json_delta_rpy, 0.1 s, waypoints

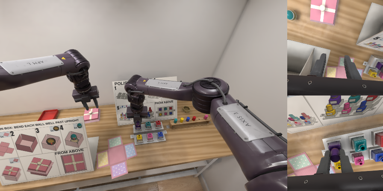R 551 -36 100, -1 -1 -100, -12 -99 1, 20. L 610 207 214, 0 0 -100, 17 -99 0, 40. Base. Camera 140 -11 698, 73 -11 -68, -14 -99 0

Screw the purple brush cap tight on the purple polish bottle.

{"right": {"position": {"x": -0.1, "y": 0.2, "z": 0.0}, "rotation": {"roll": 0.0, "pitch": 0.0, "yaw": -3.5}, "grip": 0.25}, "left": {"position": {"x": 0.1, "y": -0.1, "z": -0.1}, "rotation": {"roll": 0.1, "pitch": 0.5, "yaw": 0.0}}, "base": {"forward": -0.2, "left": 0.1, "turn_left": 0.0}}
